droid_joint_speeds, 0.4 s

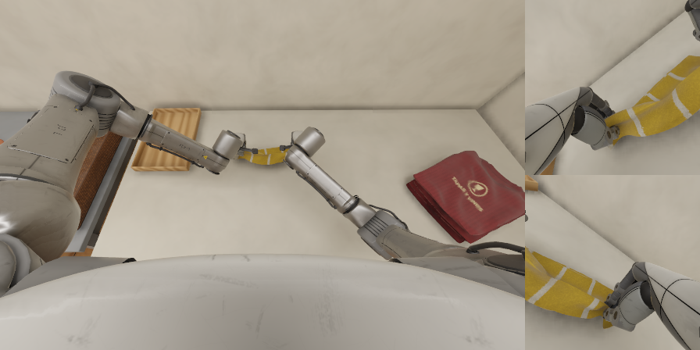R joints 20 19 -38 97 0 -74 48, 626 -139 63, 1 0 -100, 100 -2 1, 0, tips 16 36 134, 23 49 134, 6 52 135, -11 51 131. L joints 72 37 -117 101 17 -57 121, 618 93 59, 1 0 -100, -100 2 -1, 1, tips 19 -49 131, 24 -66 134, 7 -66 134, -11 -63 132. Torso joints 860. Base. Head 0 60. Camera 123 0 741, 49 0 -87, 0 -100 0

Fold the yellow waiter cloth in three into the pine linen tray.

[0.05, 0.02, 0.03, 0.11, 0.07, -0.15, -0.04, 1.00, 0.000, 0.000, 0.000, 0.000, 0.000, 0.000, 0.000, 0.000, 0.000, 0.000, 0.000, 0.000, 0.22, 0.02, -0.13, 0.13, 0.11, 0.01, 0.11, 1.00, 0.000, 0.000, 0.000, 0.000, 0.000, 0.000, 0.000, 0.000, 0.000, 0.000, 0.000, 0.000, 0.000, 0.000, 0.000, 0.000, 0.00, 0.00]
